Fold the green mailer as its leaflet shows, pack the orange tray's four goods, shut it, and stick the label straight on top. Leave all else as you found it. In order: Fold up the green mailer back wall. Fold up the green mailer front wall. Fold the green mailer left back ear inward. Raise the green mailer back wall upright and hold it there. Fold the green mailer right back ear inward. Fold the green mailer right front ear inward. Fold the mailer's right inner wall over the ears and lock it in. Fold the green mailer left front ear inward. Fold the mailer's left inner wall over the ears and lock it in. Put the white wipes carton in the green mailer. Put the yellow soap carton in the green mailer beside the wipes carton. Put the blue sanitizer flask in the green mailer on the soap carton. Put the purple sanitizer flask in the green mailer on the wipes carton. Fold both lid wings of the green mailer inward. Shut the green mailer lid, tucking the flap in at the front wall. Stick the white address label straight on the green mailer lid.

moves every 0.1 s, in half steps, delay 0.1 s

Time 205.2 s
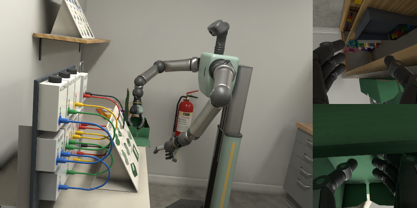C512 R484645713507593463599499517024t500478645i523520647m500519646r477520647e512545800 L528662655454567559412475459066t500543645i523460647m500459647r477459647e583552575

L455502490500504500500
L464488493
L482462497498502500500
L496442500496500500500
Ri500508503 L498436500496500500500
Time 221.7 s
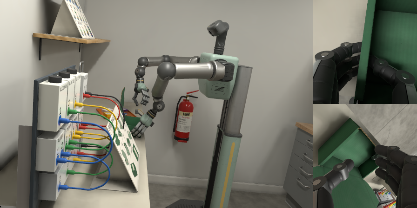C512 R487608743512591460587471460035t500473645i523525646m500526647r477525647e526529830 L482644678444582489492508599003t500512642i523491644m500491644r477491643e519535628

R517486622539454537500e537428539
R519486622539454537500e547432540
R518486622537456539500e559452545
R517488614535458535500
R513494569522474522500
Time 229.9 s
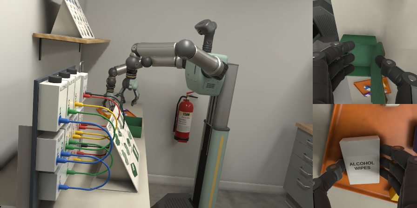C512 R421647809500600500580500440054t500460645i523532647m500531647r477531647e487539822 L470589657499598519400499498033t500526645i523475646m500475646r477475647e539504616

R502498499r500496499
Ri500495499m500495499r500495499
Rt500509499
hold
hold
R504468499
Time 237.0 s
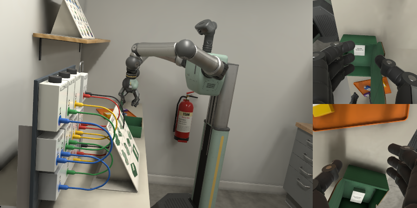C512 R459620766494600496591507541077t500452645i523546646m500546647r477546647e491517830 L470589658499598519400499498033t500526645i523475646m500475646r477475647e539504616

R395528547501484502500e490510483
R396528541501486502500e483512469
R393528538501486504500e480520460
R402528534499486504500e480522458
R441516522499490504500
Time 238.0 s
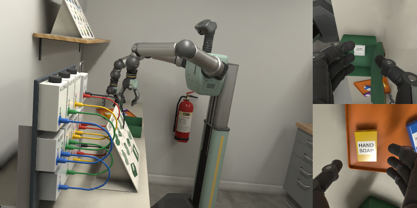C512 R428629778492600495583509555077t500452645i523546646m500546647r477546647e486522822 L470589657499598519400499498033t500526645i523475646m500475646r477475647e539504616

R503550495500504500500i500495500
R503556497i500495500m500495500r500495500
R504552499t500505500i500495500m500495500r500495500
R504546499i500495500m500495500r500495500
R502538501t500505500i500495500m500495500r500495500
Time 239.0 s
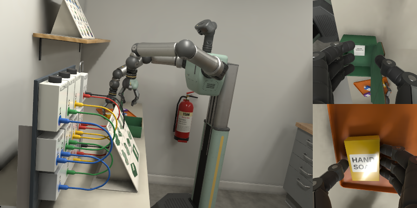C512 R428646777493600495584509553051t500464645i523532647m500533647r477532647e485532817 L470589657499598519400499498033t500526645i523475646m500475646r477475647e539504616

Rt500501500i500495500m500495500r500495500
Ri500499500m500499500r500499500
Rt500505499i500499500r500499500
Rt500509498i500498499m500498499r500498499
Rt500511498i500496499m500496499r500496499
R504494501
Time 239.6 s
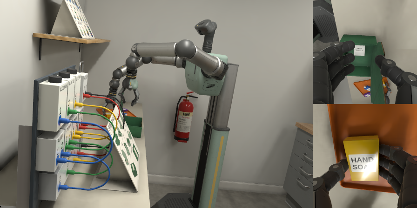C512 R428646777493600495584509553047t500466645i523530647m500530647r477530647e485532817 L470589657499598519400499498033t500526645i523475646m500475646r477475647e539504616

R504466501i500495499r500495499
R507434498500502500500m500495499
R529412491498508501500
R558410484495516503500e523450554
R586430473490520506500e531464564
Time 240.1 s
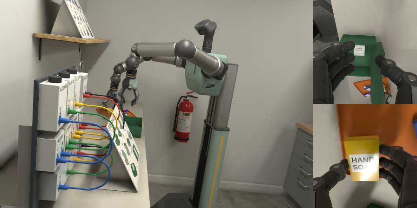C512 R430635776492600495585510551047t500466645i523530647m500530646r477530647e487525823 L470589657499598519400499498033t500526645i523475646m500475646r477475647e539504616

R607456462486520505500e534486567
R617476456485520500500e528500551
R615484449488520499500e516504527
R612490436491520496500e499502498
R603492422495520495500
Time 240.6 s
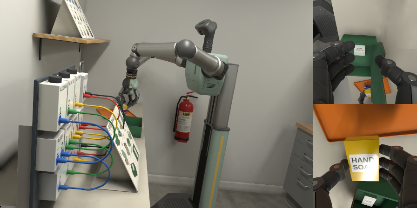C512 R461622764486598485594518530047t500466645i523530647m500530646r477530647e494520838 L470589658499598519400499498033t500526645i523475646m500475646r477475647e539504616

R582496406502520492500
R557498391506520491500
R534502377510520492500e446494351
R514504375512518493500e460498337
R498504371514518495500e476504330
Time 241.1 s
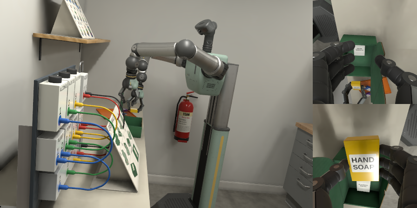C512 R477622736490599492599511513047t500466645i523530647m500530646r477530647e482520804 L470589657499598519400499498033t500526645i523475646m500475646r477475647e539504616

R493504383511516499500
R498502427506510500500
R502498478
hold
hold
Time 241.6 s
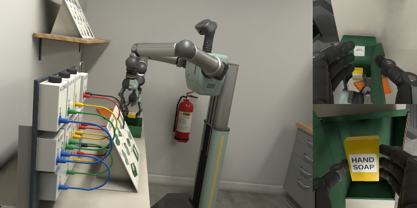C512 R476623715492600500600508504047t500466645i523530647m500530646r477530647e481521783 L470589657499598519400499498033t500526645i523475646m500475646r477475647e539504616

hold
hold
R499500502
R497500503
hold
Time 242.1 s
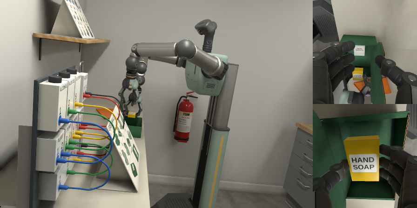C512 R476624716492600500600508504047t500466645i523530647m500530646r477530647e481521784 L470589657499598519400499498033t500526645i523475646m500475646r477475647e539504616

R501498502
hold
hold
R502518501
R502540501
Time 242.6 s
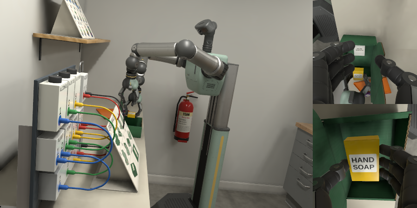C512 R475624716491600500600509504046t500466645i523530647m500530646r477530647e481523783 L470589657499598519400499498033t500526645i523475646m500475646r477475647e539504616

R501556502
R501564504499500502500
R501566502
R501560502
R501546502
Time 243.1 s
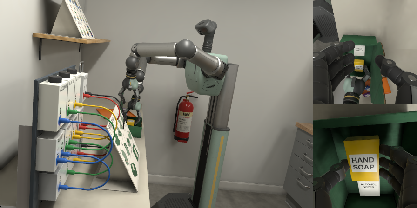C512 R475641716491600500600509504046t500466645i523530647m500530646r477530647e481534781 L470589657499598519400499498033t500526645i523475646m500475646r477475647e539504616

R501530502
R501514502
hold
hold
hold
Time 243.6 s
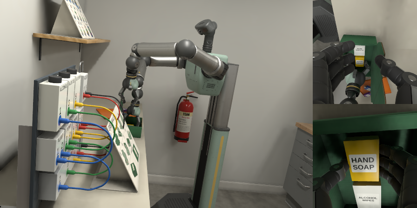C512 R475646716491600500600509504046t500466645i523530646m500530646r477530646e482536780 L470589657499598519400499498033t500526645i523475646m500475646r477475647e539504616

Rt500504500i500498500m500498500r500498500
R503500503t500500501i500500501m500500501r500500501
R503498503t500499500i500501500m500501500r500501500
Ri500501500
R501498502t500500499i500501500m500501500r500501500
R501488502t500499500i500502500m500502500r500502500e500490494
R503454503t500495500i500506500m500506500r500506500e497466503
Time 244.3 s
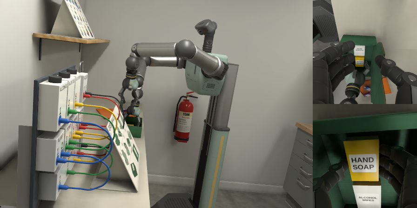C512 R476646716491600500600509504050t500464645i523531647m500531647r477531647e482535780 L470589657499598519400499498033t500526645i523475646m500475646r477475647e539504616

R504418501t500491500i500510500m500509500r500509500
R504394501t500489500i500512500m500512500r500512500
R504386507498508499500t500492500i500509500
R510412542491542496500m500506500r500506500
R512446582483578494500e502486612
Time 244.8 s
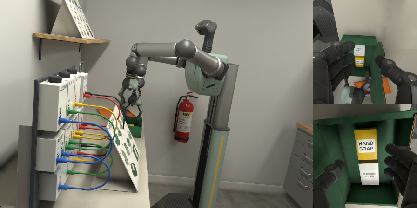C512 R476625716491600499600509502071t500455645i523543647m500543647r477543647e481523785 L470589657499598519400499498033t500526645i523475646m500475646r477475647e539505616

R502478610484592492500
R490498619488590491500i500501500
R479510619492586492500
R468514614496582493500
R463518610498578491500e534514583
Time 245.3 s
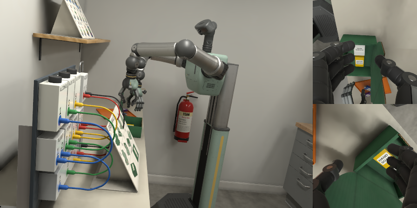C512 R473619747494600493565499424075t500453645i523545647m500545647r477545647e487525824 L470589658499598519400499498033t500526645i523475646m500475646r477475647e539504616

R457518609498578491500e536508578
R456518606498576493500
R455520608499574496500
R453522608502574494500
R452520605504574493500
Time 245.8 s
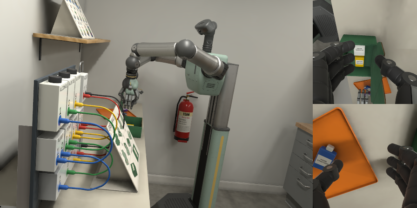C512 R462624774496600494504495400075t500453645i523545647m500545647r477545647e496528840 L470589657499598519400499498033t500526645i523475646m500475646r477475647e539504616

R452520605506572493500
R456518598505568495500e505506512
R476510560505542497500
R493502519502514501500
hold
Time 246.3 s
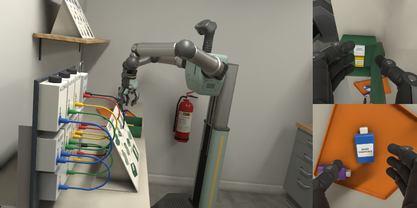C512 R450630800500600500446500416075t500453645i523545647m500545647r477545647e500530846 L470589658499598519400499498033t500526645i523475646m500475646r477475647e539505616

hold
hold
hold
hold
R503496497
R505496497
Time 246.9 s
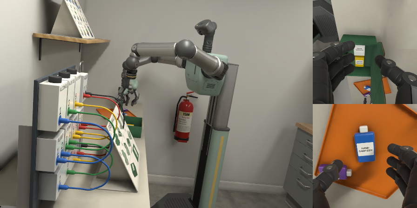C512 R450630799500600500446500416075t500453645i523545647m500545647r477545647e500530846 L470589658499598519400499498033t500526645i523475646m500475646r477475647e539505616

hold
hold
hold
R501526498t500503500i500497500m500497500r500497500
R501552498500498500500t500505500i500495500m500495500r500495500
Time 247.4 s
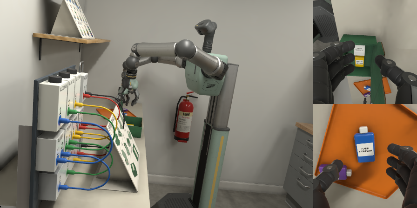C512 R450630799499600500446500416075t500453645i523545647m500545647r477545647e500530847 L470589658499598519400499498033t500526645i523475646m500475646r477475647e539505616

R501558498
R501550498500498500500t500504500i500495500m500495500r500495500
R502546501t500505500i500495500m500495500r500495500
R504540501i500495500m500495500r500495500
R504522499t500505500i500495500m500495500r500495500
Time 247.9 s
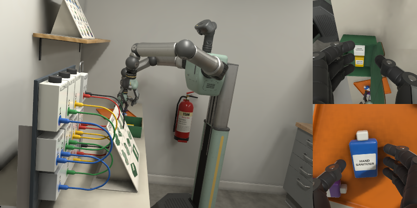C512 R450646799500600500447500415060t500460645i523537647m500537647r477537647e498538843 L470589658499598519400499498033t500526645i523475646m500475646r477475647e539505616

Rt500505500i500495500m500495500r500495500
Rt500505500i500495500m500495500r500495500
R502500501t500505500i500495500m500495500r500495500
Rt500505500i500495500m500495500r500495500
Rt500505500i500495500m500495500r500495500
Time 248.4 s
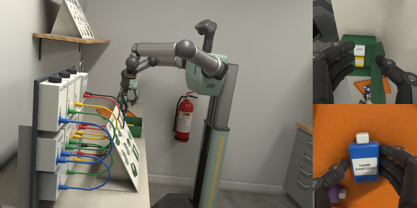C512 R450647799500600500447500415049t500465645i523531647m500531647r477531647e498538843 L470589657499598519400499498033t500526645i523475646m500475646r477475647e539505616

Rt500505500i500495500m500495500r500495500
Rt500506500i500495500m500495500r500495500
Rt500501500i500499500m500499500r500499500
Rt500505499i500498499m500498499r500498499
Rt500508498i500497499m500497499r500497499
Rt500510498i500496499m500496499r500496499
R502494499t500510498
R502466499i500495499m500495499r500495499
R505432495499498502500e505468512
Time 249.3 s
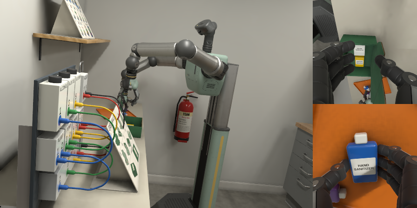C512 R450646799500600500447500415042t500468645i523527647m500527647r477527647e498537843 L470589657499598519400499498033t500526645i523475646m500475646r477475647e539505616

R521408476494490507500e514456524
R537404454489482510500
R554426427487478511500
R566456406487474509500
R568474390491474504500
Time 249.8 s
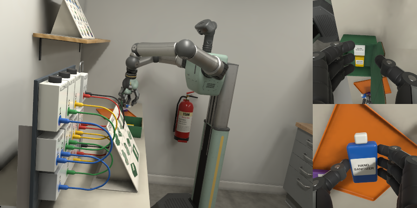C512 R459625787493599491460489409042t500468645i523527647m500527647r477527647e503529850 L470589658499598519400499498033t500526645i523475646m500475646r477475647e539504616

R563484386498476499500
R556488382503476497500e440492420
R546490380503476497500e437490403
R533492374505478497500e436496382
R518496375505480497500e443492371
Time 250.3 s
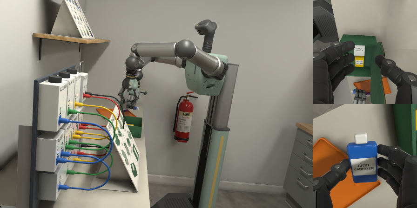C512 R473622758495599489480488403042t500468645i523527647m500527647r477527647e492528834 L470589657499598519400499498033t500526645i523475646m500475646r477475647e539505616

R509500370507480498500e452480353
R503502371511480499500e465472334
R501508368513480497500e481468328
R498512380511480499500e498484342
R500506428
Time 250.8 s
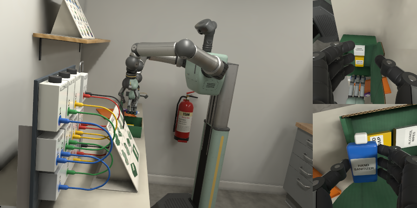C512 R475623719500600499500499400042t500468645i523527647m500527647r477527647e481522785 L470589657499598519400499498033t500526645i523475646m500475646r477475647e539504616

R502500476500496500500
hold
hold
hold
hold
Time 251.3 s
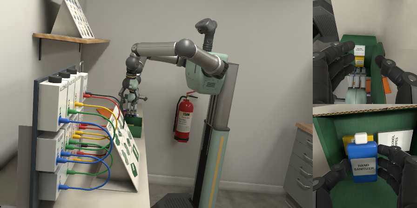C512 R475624713500600500504500400042t500468645i523527647m500527647r477527647e481522781 L470589658499598519400499498033t500526645i523475646m500475646r477475647e539504616

R502498501
hold
hold
hold
R499522502
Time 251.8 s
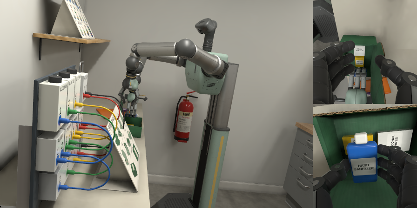C512 R475624713500600500504500400042t500468645i523527647m500527647r477527647e481522781 L470589657499598519400499498033t500526645i523475646m500475646r477475647e539504616

R498546499
R500564500
R500568500
R503558503
R501538502
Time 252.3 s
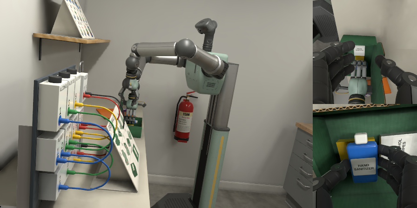C512 R474639713501600500504500400042t500468645i523527647m500527647r477527647e482533778 L470589657499598519400499498033t500526645i523475646m500475646r477475647e539504616

R501518502499500502500
hold
hold
hold
Rt500507498i500496499m500496499r500496499
